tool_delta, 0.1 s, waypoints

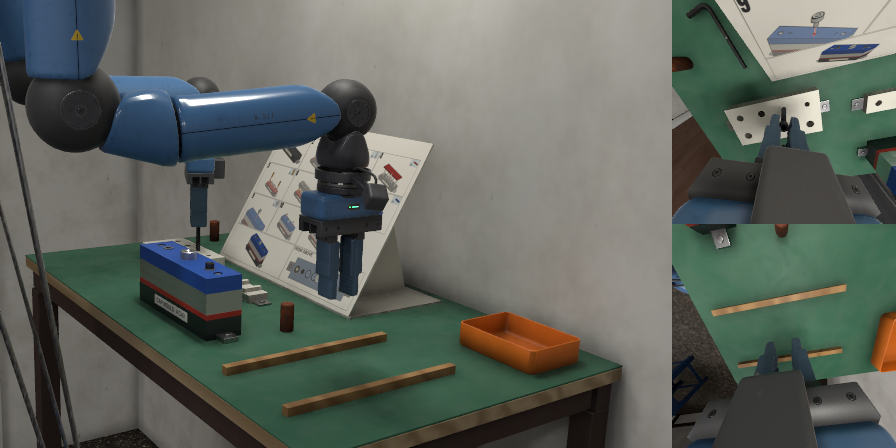R 16 305 1053, 0 100 0, 81 0 59, 23. L -241 333 1559, 0 100 0, 21 0 -98, 14. Base. Camera 415, 1 21 98, 100 -4 0

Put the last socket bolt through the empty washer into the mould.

R500500499500500502500 L500500500501500501486 B500500500
